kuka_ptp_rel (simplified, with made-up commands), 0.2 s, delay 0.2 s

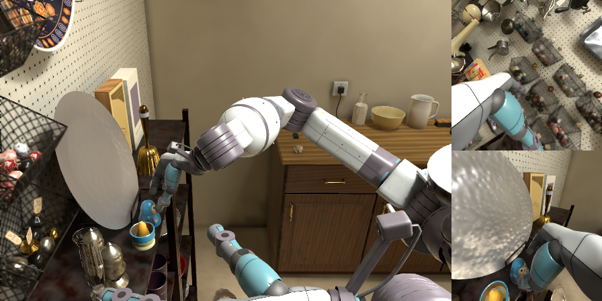R joints 148 38 -97 101 -115 100 -45, 831 -171 1239, 48 17 -86, 36 -93 1, 35, tips 21 20 153, 21 97 154, 8 54 93. L joints 102 57 -17 119 52 -77 119, 712 316 1490, 71 -70 -9, -70 -71 2, 119, tips 21 13 152, 30 -130 154, 6 -130 154. Torso joints 380. Camera 653 608 1793, 0 -88 -47, -100 0 0

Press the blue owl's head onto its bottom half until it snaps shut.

R: PTP_REL {A1 -0.15, A2 -0.20, A3 -1.09, A4 -0.08, A5 -0.36, A6 -1.18, A7 0.83}
L: PTP_REL {A1 0.10, A2 -0.01, A3 -0.02, A4 -0.02, A5 0.00, A6 -0.06, A7 -0.02}
